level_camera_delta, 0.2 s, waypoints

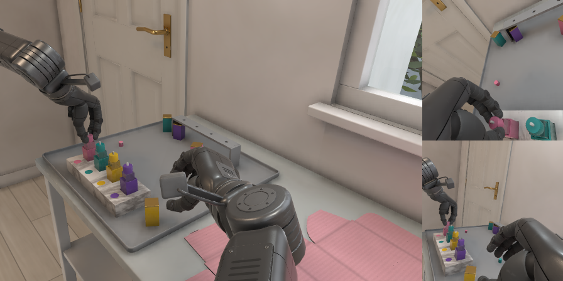R -39 314 460, -54 70 47, 10 -50 86, 36, tips 15 21 124, 21 72 125, 4 72 125, -12 73 122, -28 75 109. L -275 376 757, 0 100 0, -28 0 -96, 11, tips 16 -33 124, 24 -58 125, 6 -59 125, -9 -41 57, -21 -41 52. Base. Camera 472, 2 44 90, 100 -5 0

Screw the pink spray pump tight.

R499500500500500500501t500500500i500500500m500500500r500500500l500500500 L499501501500552500489t500492498i498506498m500505498r499499498l500499499 B500500500
